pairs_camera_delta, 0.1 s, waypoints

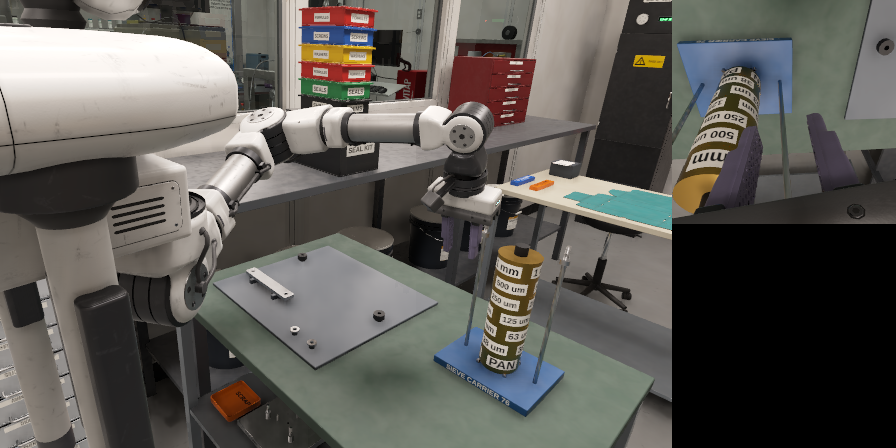R 223 42 805, 9 84 53, -81 -25 53, 36. Base. Camera 1440, 4 -93 -37

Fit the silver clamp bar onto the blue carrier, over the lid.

position x=-82 y=+12 z=+69 rotation rx=-1.7 ry=-14.7 rz=-3.9 | base forward=+0 left=+0 turn_left=+0.0
